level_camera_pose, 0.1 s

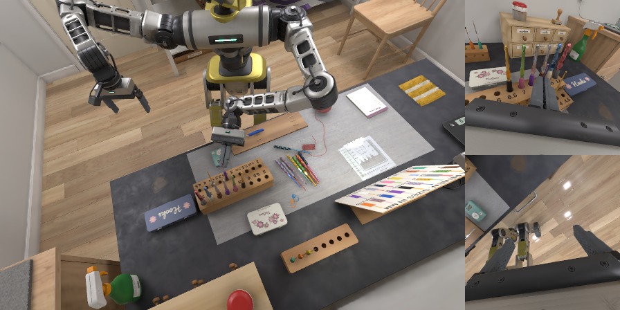R -419 581 525, 0 100 0, -100 0 6, 110. L -99 679 339, -21 31 -93, -98 0 22, 2. Base. Camera 835, -9 87 48, 99 10 0
R395645381500600500400500506110 L475670335479531407402500522002 B500500500

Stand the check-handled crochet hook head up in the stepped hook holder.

L475674335479531407403500522000
